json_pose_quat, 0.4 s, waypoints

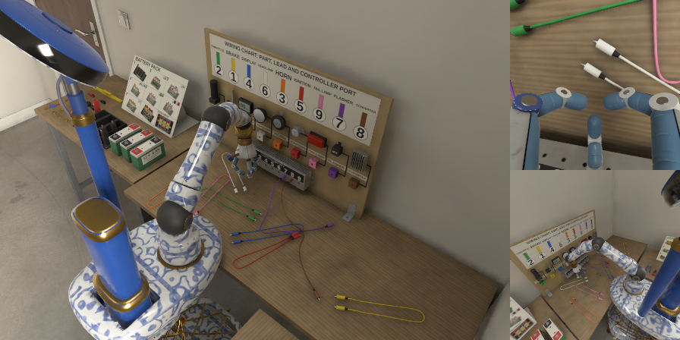R 540 134 57, -14 -23 -96, 51 82 -27, 23, tips 0 -19 133, 17 10 133, -17 9 132. Base. Camera -415 -755 1236, 56 50 -66, 67 -74 1
{"arm": {"position": [0.540, 0.134, 0.057], "rotation": [0.038, -0.273, -0.952, 0.132], "gripper": 0.023, "thumb": [0.000, -0.019, 0.133], "index": [0.017, 0.010, 0.133], "middle": [-0.017, 0.009, 0.132]}, "base": [0.000, 0.000, 0.000]}

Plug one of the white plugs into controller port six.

{"arm": {"position": [0.540, 0.134, 0.054], "rotation": [0.038, -0.274, -0.952, 0.131], "gripper": 0.020, "thumb": [0.000, -0.013, 0.136]}}
